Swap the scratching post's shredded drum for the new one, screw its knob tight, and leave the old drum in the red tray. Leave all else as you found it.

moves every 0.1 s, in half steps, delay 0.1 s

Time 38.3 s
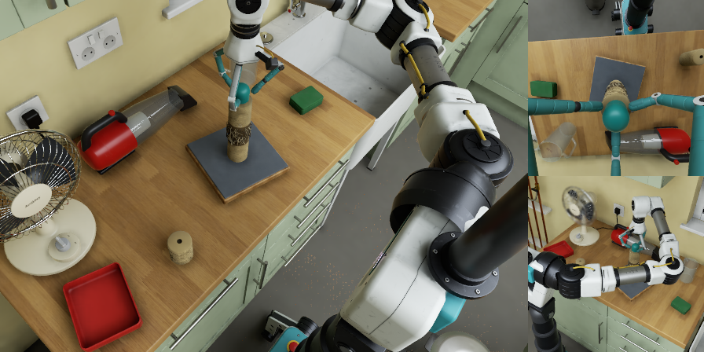C556 R502682427500600500404500472047t500470667i526515667m474514667e587630441

R502496496500476500500t500508500i493496500m507496500
R502496496500434500500t500512500i490494500m510494500
R499496497500392500500t500501500i498499500m502499500e506494501
R500498496500358500500t500502497i497498497m505498497
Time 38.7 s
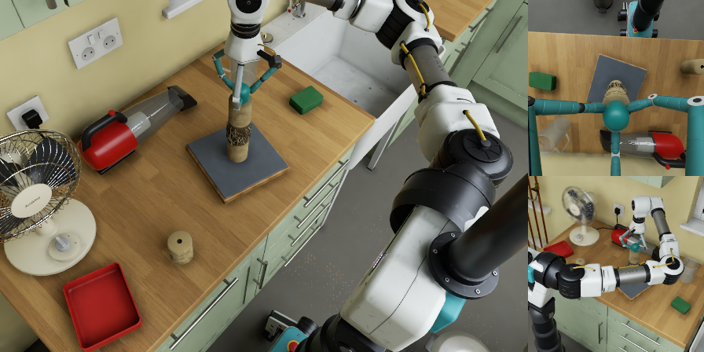C556 R502682427500600500410500456036t500476668i521513668m478512668e587630441

R500498496502340501500t500505495i493495494m508496494
R500498496502334501500t500507496i492495495m509496495
R502496496502332501500t500507497i492495496m510496496
R500494496500332500500t500508496i491494495m511496495
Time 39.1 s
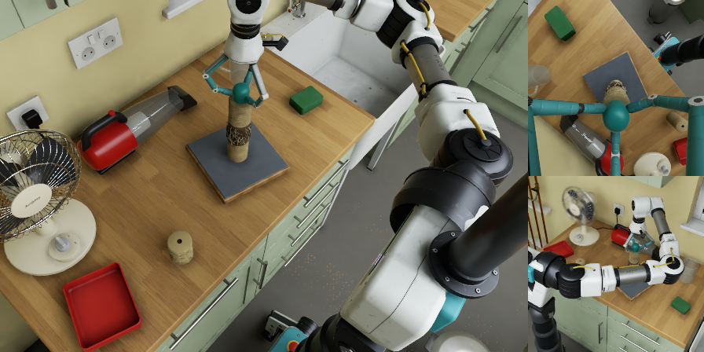C556 R502682427500600500471500404036t500476666i521512666m478511666e587630441

R500494496500330500500i490493495m512495495
R500494496500330500500t500508496
R502494496502330501500e506492501
R502494496502330501500
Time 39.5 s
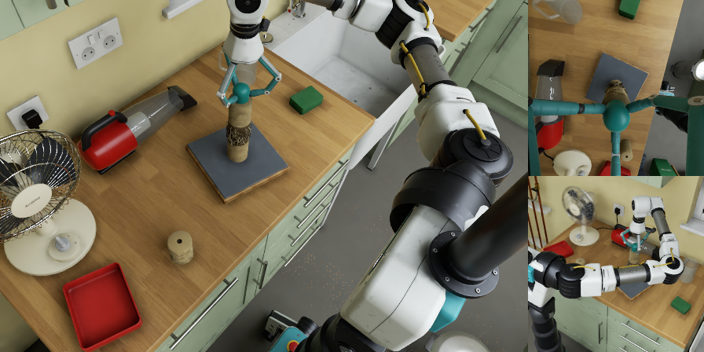C556 R502682427500600500557500418035t500476666i521512666m479511666e587630441

R502494496502332501500
R502492496500332500500
R502492496500332500500
R502492496500330500500
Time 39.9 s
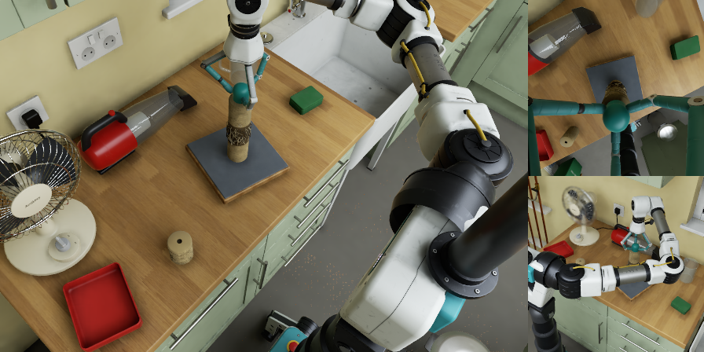C556 R502682427500600500600500493035t500476666i521512666m479511666e587629441

R502492496500330500500
R502492496500330500500
R501492498500332500500
R499492497500332500500
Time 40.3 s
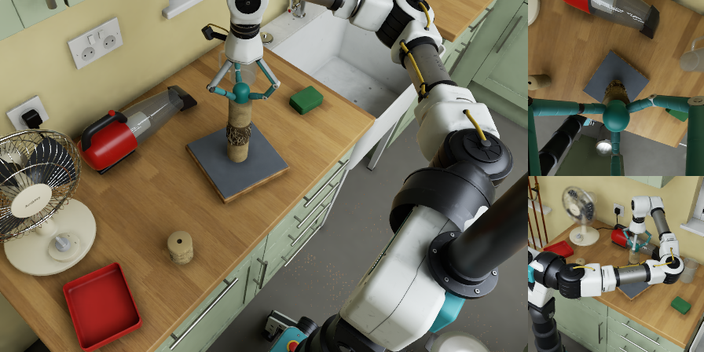C556 R502682427500600500568500573035t500476666i521512666m479511667e587629441

R499492497500332500500e506496501
R500492496500330500500e506494501
R500492496500330500500e506492501
R500492496500330500500
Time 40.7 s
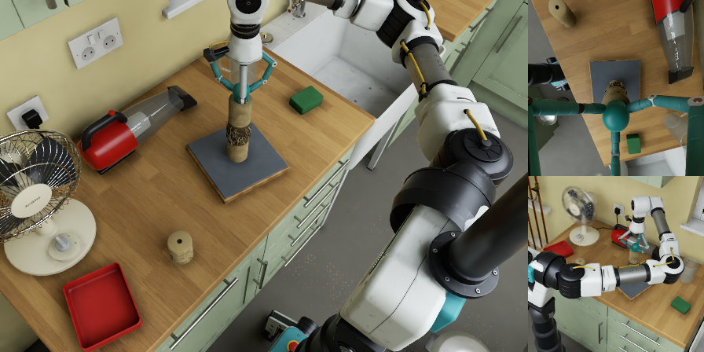C556 R502682427500600501485499599035t500476666i521512667m479511667e587629441

R500492496500330500500
R500492496500332500500
R500492496500340500500
R500492496500380500500t500508497m512496494
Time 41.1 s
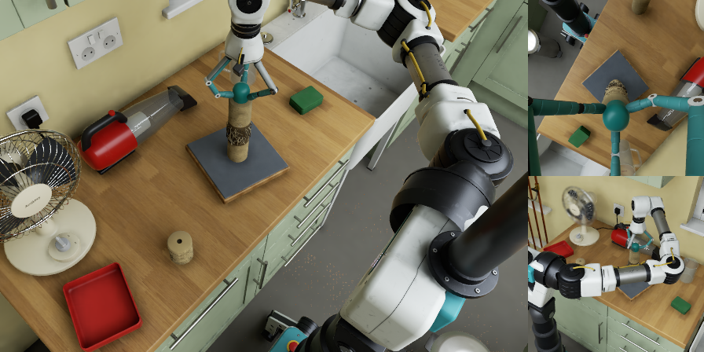C556 R502681427499600500414499551035t500476666i521512667m479511667e587629441

hold
hold
hold
hold
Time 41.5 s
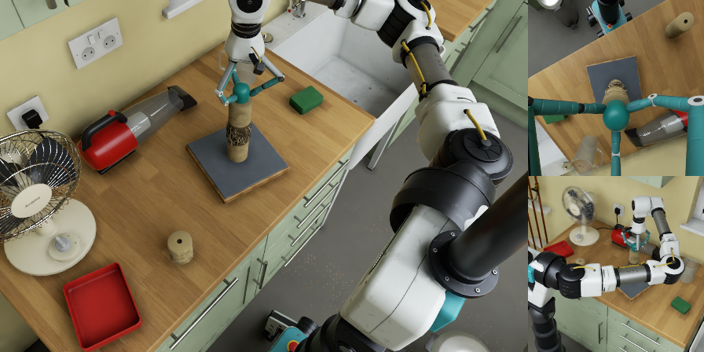C556 R502681427499600500401499512035t500476666i521512667m479512667e587629441

hold
R500496496
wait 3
R500498496
hold
hold
R500496496
Rt500507497m511495494
R500494496500504500500t500503499i495497498m505498498
R500492496501514498500t500499500i500500501m500500501
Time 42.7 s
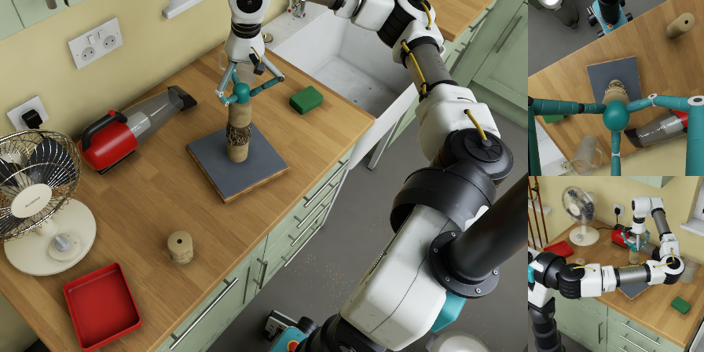C556 R502682427499600500401499512035t500476666i521512667m480512666e587629441

R500492496501548498500i501500500m499501500
R500494496500592500500t500499500i501501500
R502496496500632500500t500498499i502501499m499501499
R502498496500654500500t500497499i503502499m498501499
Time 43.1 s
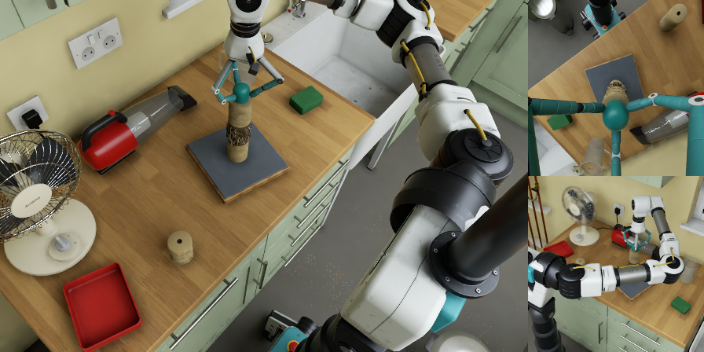C556 R502681427500600500405500531039t500474667i523512667m478513667e586629441

R502500496500664500500t500497501i503502500m497501500
R500500496500668500500t500498500
R499500497500668500500t500499501e506500501
R501498498500668500500m499501500
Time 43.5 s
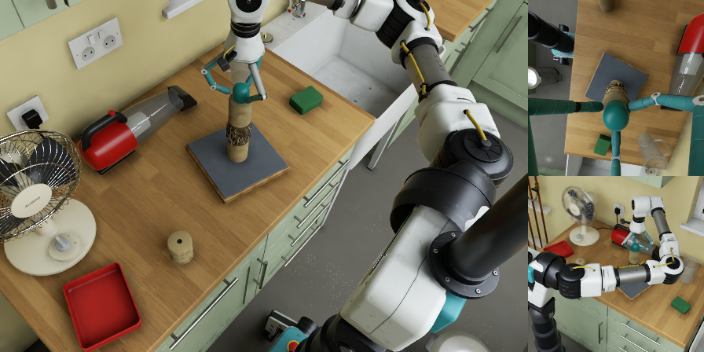C556 R502681427500600500458500591046t500471667i526514667m475514667e587630441

R501498498500668500500t500499501
R502498496500670500500
R502498496500670500500
R500498496500670500500
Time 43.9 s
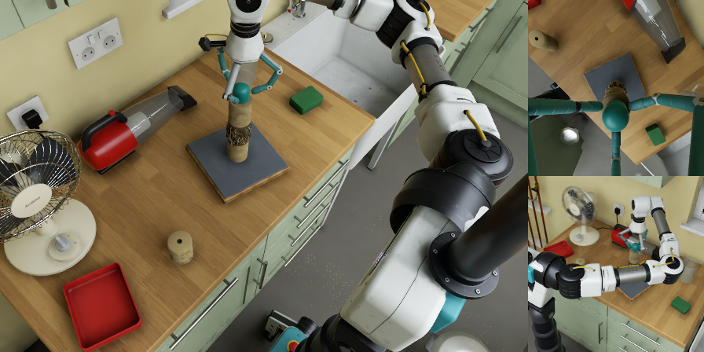C556 R502681427500600500545500589047t500470668i526515667m474515667e587630441

R500498496500670500500m500500501
R500498496500668500500e506496501
R502498496500668500500
R502498496500668500500
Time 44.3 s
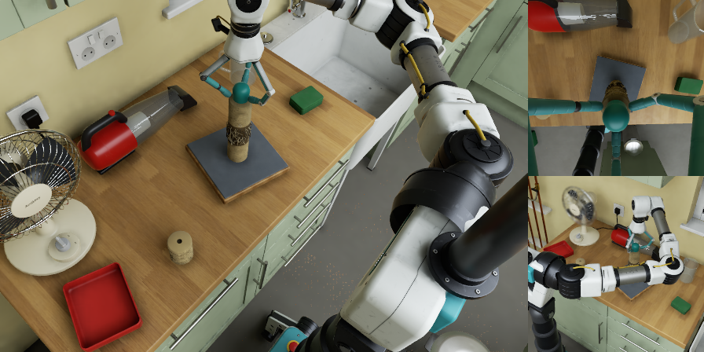C556 R502681427500600500598500521048t500470668i526515667m474515668e587630441

R502498496500670500500
R499498497500670500500
R499498497500638500500
R499496497500590500500
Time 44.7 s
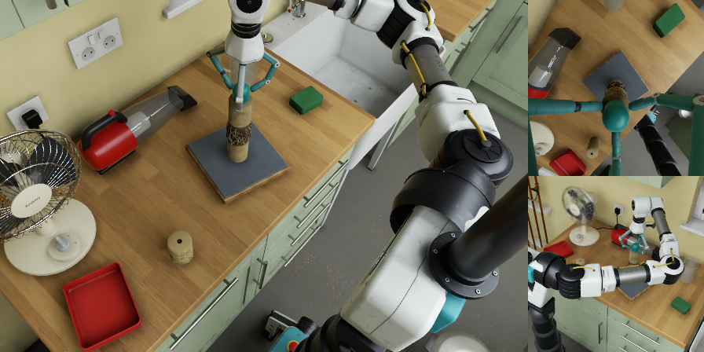C556 R502681427500600500577500437048t500470668i526515667m474515668e587630441

hold
hold
hold
hold
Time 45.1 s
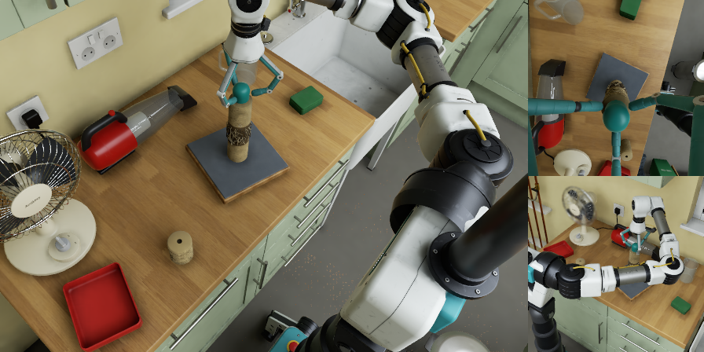C556 R502681427499600500547500412048t500470668i526515667m474515668e587630441

hold
R500498496500490500500t500506500i495498501m505497500
R500498496500476500500t500512500i490495501m510494500
R500498496500434500500t500512500i490494500m510494500
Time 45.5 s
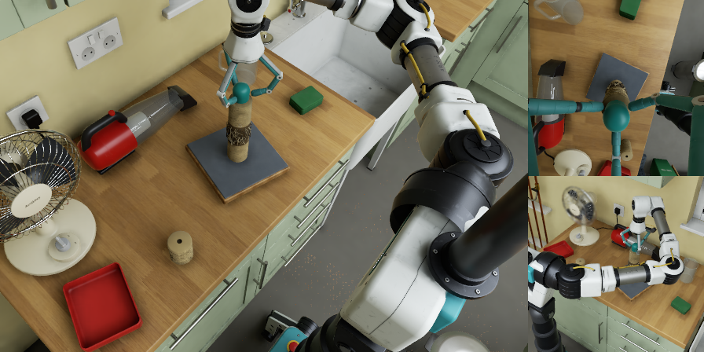C556 R502681427500600500549500413041t500473668i524514668m477514668e587630441

R502496496500392500500t500501498i498499498m503498498
R502498496500356500500t500503496i495496495m506497495
R502498496500340500500t500507494i491494493m510495493
R502496496500334500500m511495494
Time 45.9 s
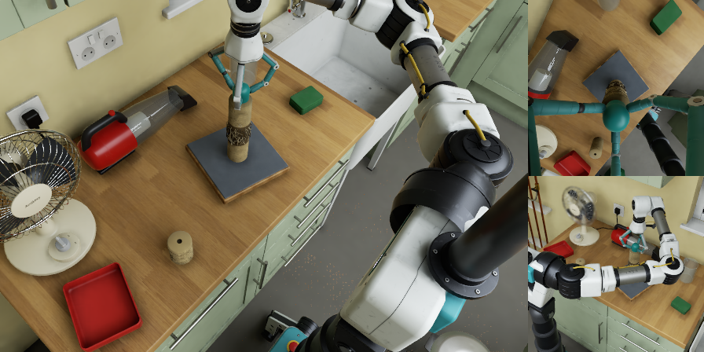C556 R502681427500600499587500451036t500476667i521512667m478512668e587630441

R502494496500332500500t500509495i490494495m512494494e506496501
R502492496500330500500i490493495
R502492496500330500500m512494494
R500492496500330500500
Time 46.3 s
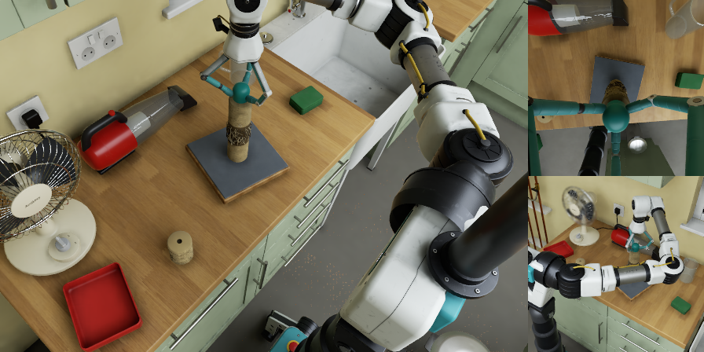C556 R502682427501600499593499536035t500476666i521512667m479512667e586630441

R500492496499330502500
R499492497499330502500
R499492497499330502500
R502494496500332500500e506494501
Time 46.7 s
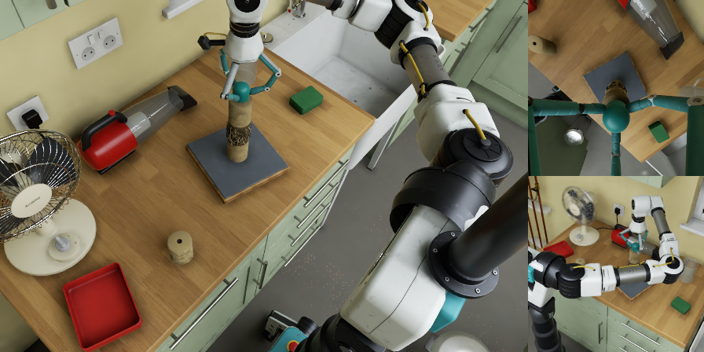C556 R502681427500600500529500596035t500477666i521512667m479512667e586630441

R502498496500332500500
R502498496500332500500
R500496496500330500500
R500496496501330498500
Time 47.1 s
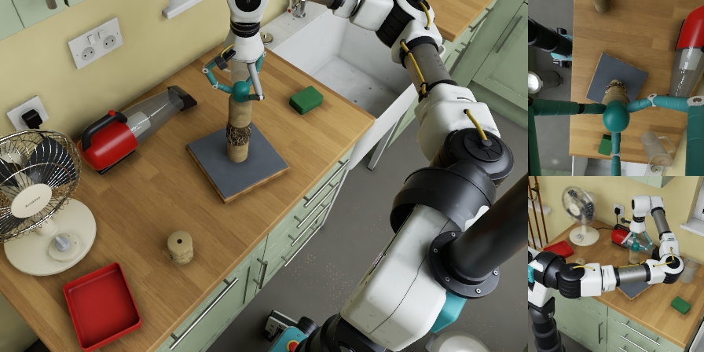C556 R502681427500600500444500583035t500477666i521512667m480512667e586629441

R500496496501338498500
R500496496501380498500
hold
R502496496500470500500
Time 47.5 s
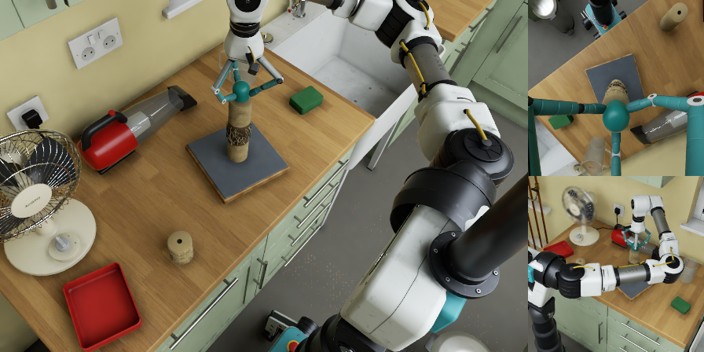C556 R502681427501600501402500519035t500477666i521512667m480512667e586629441

hold
hold
R499498497t500508497i489494494
hold
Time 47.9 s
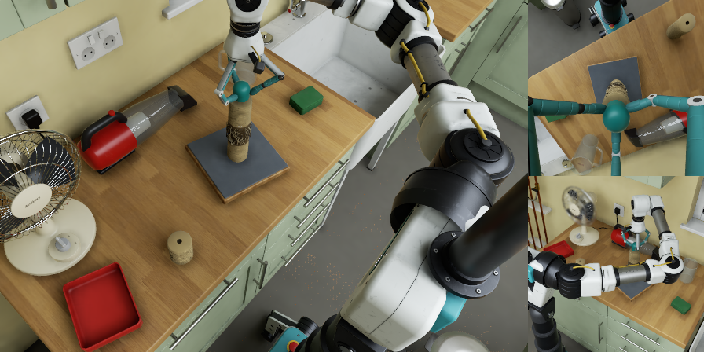C556 R502680427500600501401500511035t500477666i521512667m480512667e586629441

hold
R500494496
R504492497
R514490502500506500500
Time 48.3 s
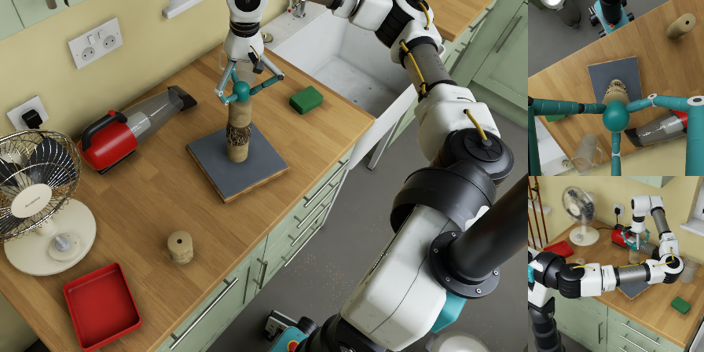C556 R502680427501600501401500511035t500476666i521512667m479512667e586629441

R530492512500514500500
R551492524500526500500
R572494536500536500500
R590498544500544500500
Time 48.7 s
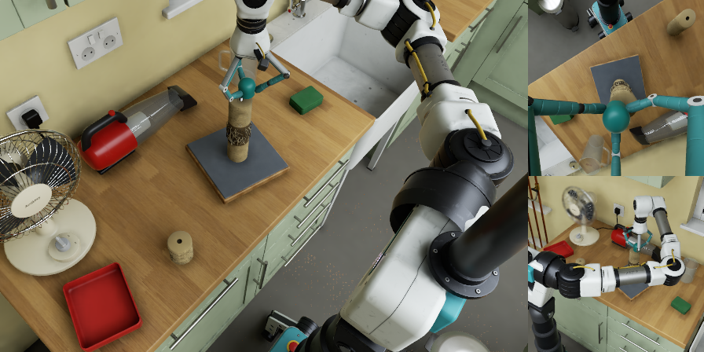C556 R506679430500600500402500519035t500477666i521512666m480512667e590629441

R601502549500548500500
R602512550500550500500
R599522548500550500500
R592534545501550498500
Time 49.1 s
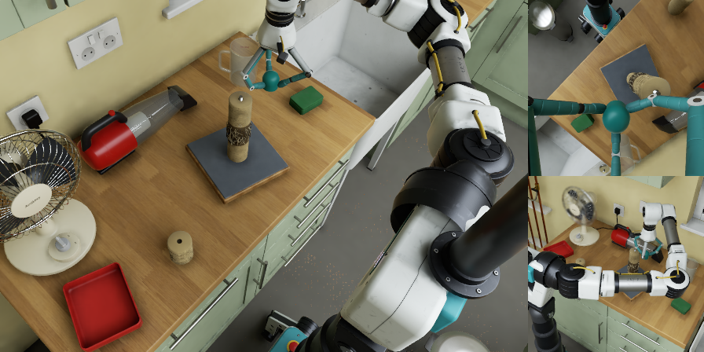C556 R521681438500600500410500543035t500477666i521512666m480512667e605629441

R584548542501548498500
R578570536501536498500
R572590534500524500500
R562610529
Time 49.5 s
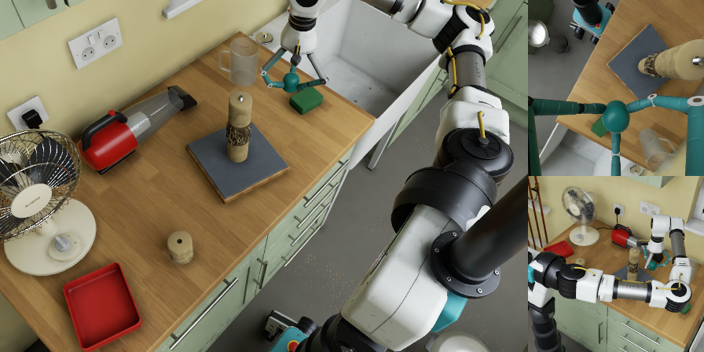C556 R534689445501600500422501563035t500477666i521512666m480512667e619631438

R553624525
R543632518
R537636515
R533632513
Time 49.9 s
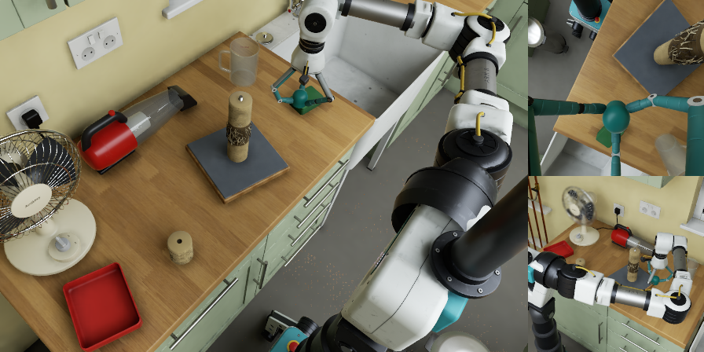C556 R542708449501600500425501566035t500477666i521512666m480512667e629634435

R532626513e517514492
R526612510
R523596508
R517580506
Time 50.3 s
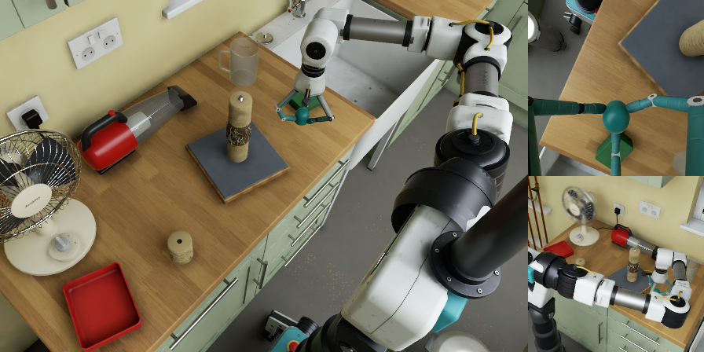C556 R547728451501600500424501566035t500477666i521512666m480512667e631637434

R514572504
R509566500
R504562500
R504552497
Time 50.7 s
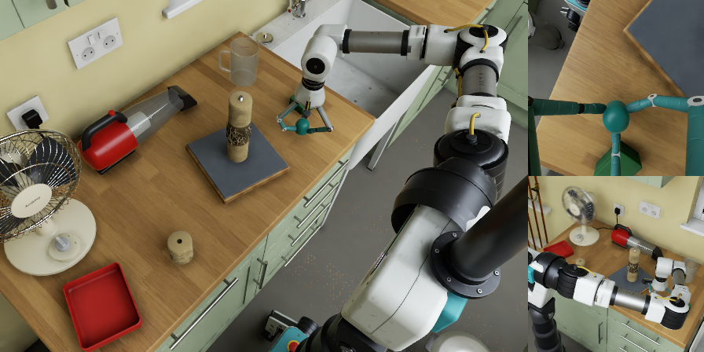C556 R549740452501600500425501566035t500477666i521512666m480512667e631639434

R501540498
hold
hold
R500502496
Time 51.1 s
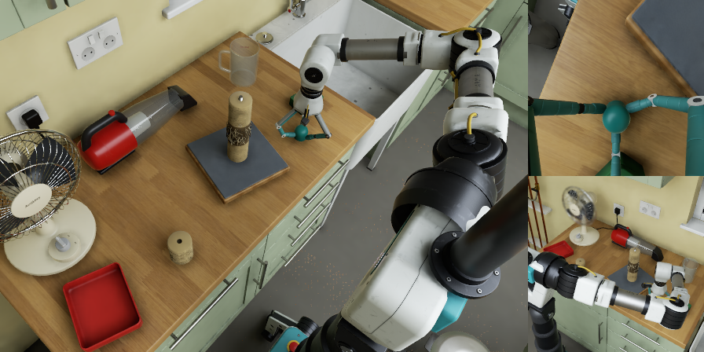C556 R549746453501600500424501566035t500477666i521512666m480512667e630641434

hold
hold
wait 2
R501502498
R501504498
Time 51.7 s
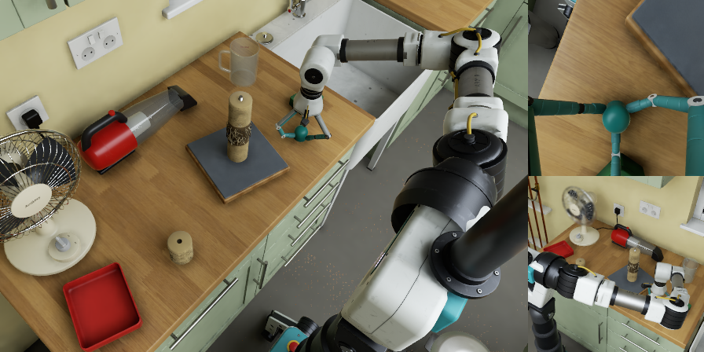C556 R549746453501600500424500566035t500476666i521512666m480512666e630641434

R501508498
R501496498
R502496496
hold
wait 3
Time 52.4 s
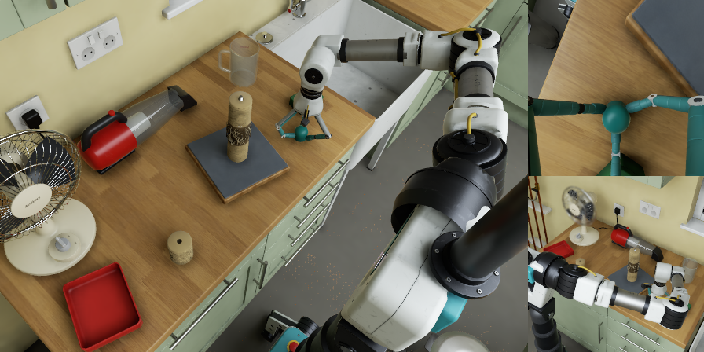C556 R549746453501600500424500566035t500476666i521512666m480512666e630641434

Rt500506497i491495496m509496496
Rt500502499i496498499m504498499
Rt500499500i500500501m500500501
Rt500499500i501501500m499500500
Rt500499500i501501500m499501500
Rt500498499i502501499m498501499
Rt500495504i504502504m495503503
Rt500493510i506503510m493504509
Rt500495508i504503508m495503508
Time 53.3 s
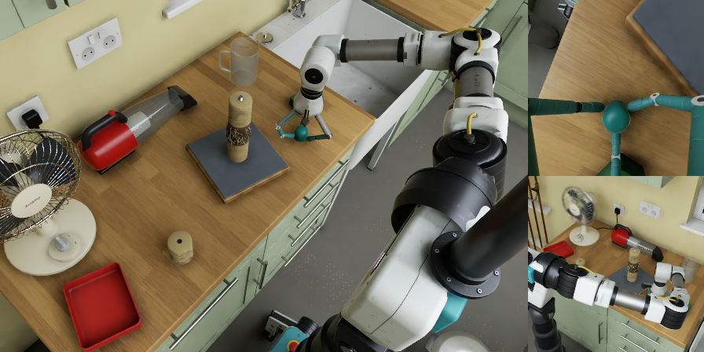C556 R549746453501600500424500566046t500471669i526514669m475514668e630641434

Rt500498504
R499494497m500500501
R499474497
R500448496
R495412487502500501500
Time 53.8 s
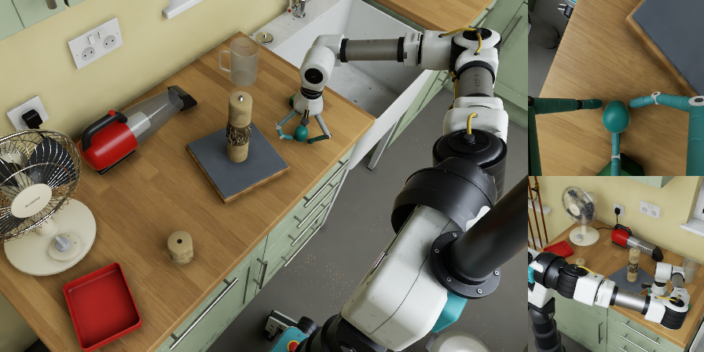C556 R549746453501600500424501565054t500467675i529517675m471517675e630641434

R488384474
R476372456506498507500
R467372438510496511500
R462376425512492517500
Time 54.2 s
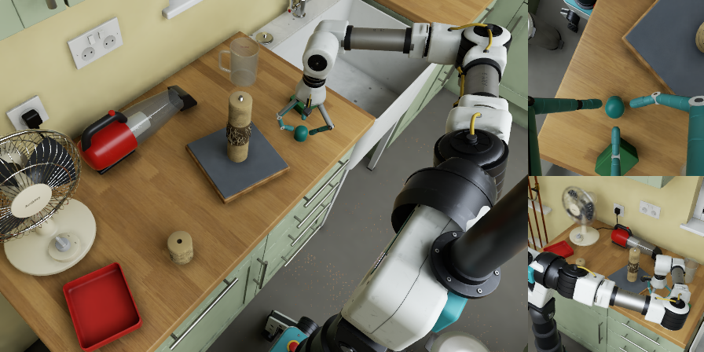C556 R547731450499600501424499565054t500467675i529517675m471517675e633637433

R458374419512492517500
R456374415512492517500
R454374414512492517500
R454376414512492517500
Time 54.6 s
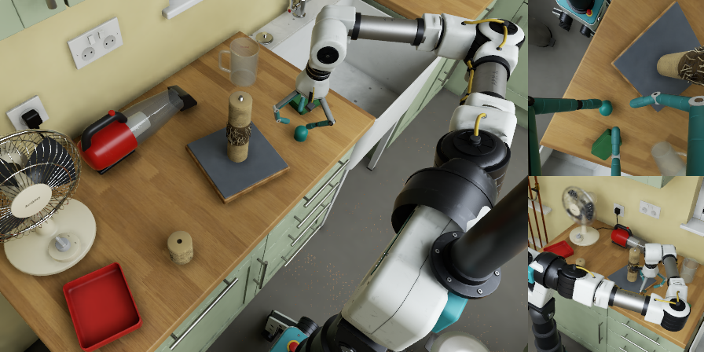C556 R541712439491599508423488562054t500467675i529517675m471517675e636634432

R455376413512492517500
R455376413512492517500
R454376414512492517500
R442380426512492517500e445476523
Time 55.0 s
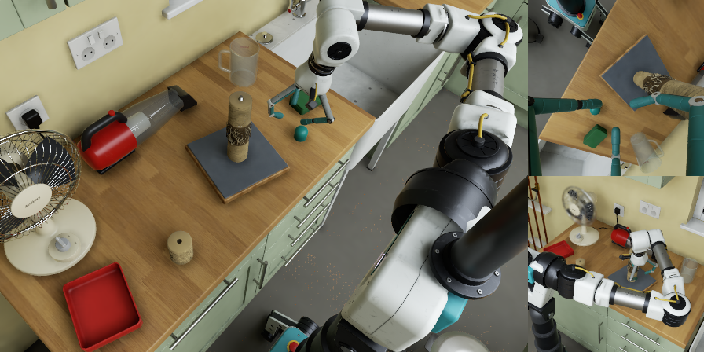C556 R533693427481597514422476557054t500467675i529517675m471517675e632631434

R428388442512494517500e426476527
R407412477509496513500e408478528
R391440511e402488525
R393468536e414496519
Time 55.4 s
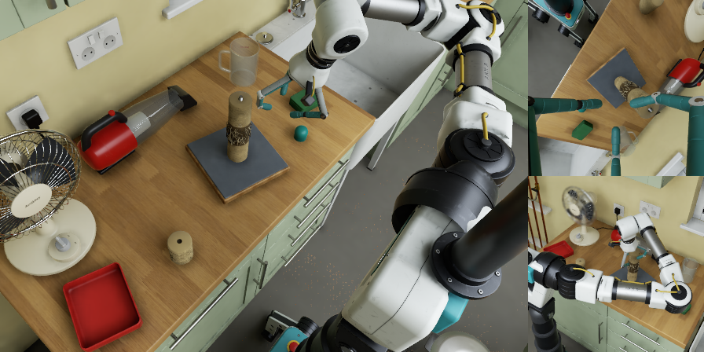C556 R522675418472594519422466553054t500467675i529517675m471517675e620628438

R403488547e429500511
R425498542
R445500532
R467500518
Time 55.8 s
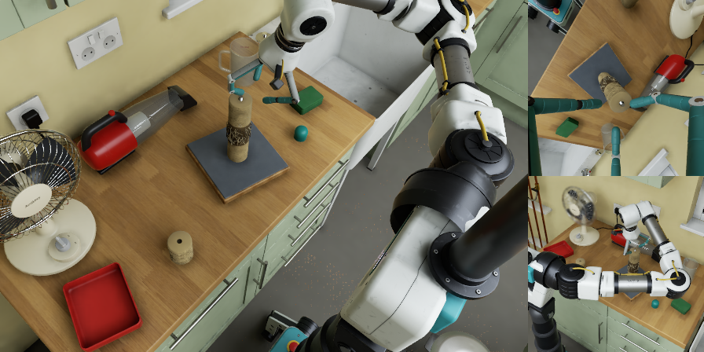C556 R506672424471594520422465553054t500467675i529517675m471517675e606627441

hold
hold
hold
hold
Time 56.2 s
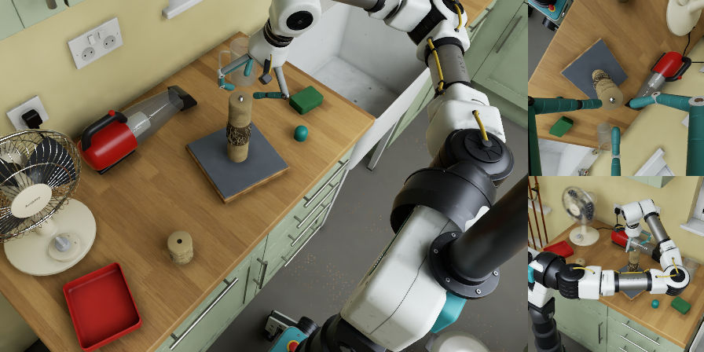C556 R502672427471594520423465552054t500467675i529517675m471517675e603628441

Rt500497503i502501503m498501503
Rt500484513i513507513m488507513
Rt500462522i532518522m469518522
Rt500449519i542524520m458524520
Rt500458509i536521510m463521510
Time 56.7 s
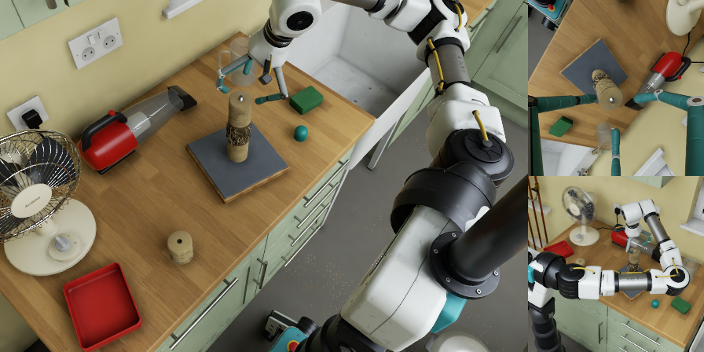C556 R502672427471593520423464552091t500447690i545526690m456526690e603628441

Ri522513502m478513502
Rt500492500
hold
hold
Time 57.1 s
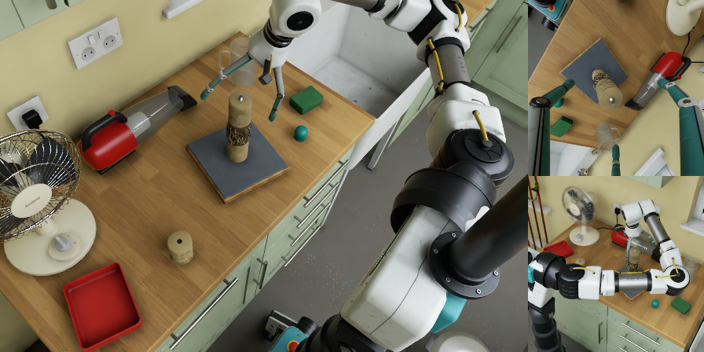C556 R502672427471593520423464552175t500404699i584548700m417548700e603628441

R502506496t500506500i495497500m504497500
R502516496500498500500t500512500i490494500m509495500
R502530496t500512500i490495500m509495500
R502538496t500511500i491495500m509495500
R502544496t500512500i491495500m509495500
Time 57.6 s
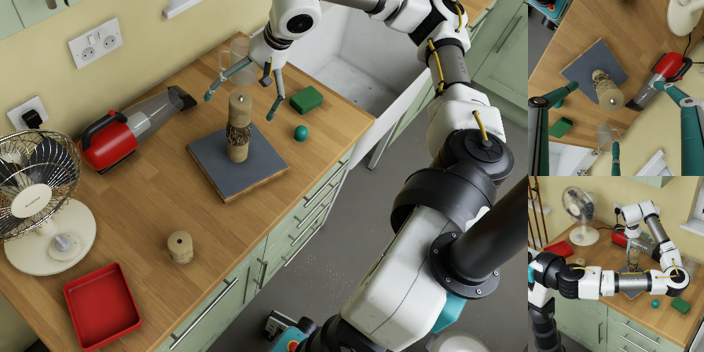C556 R502674427470593520422464552159t500415700i574543700m425543700e604628441

R499546497t500511500i491495500m509495500
R500544496t500511500i491495500m509495500
R500540496t500511500i491494500m509495500
R500534496t500511500i491494500m509495500
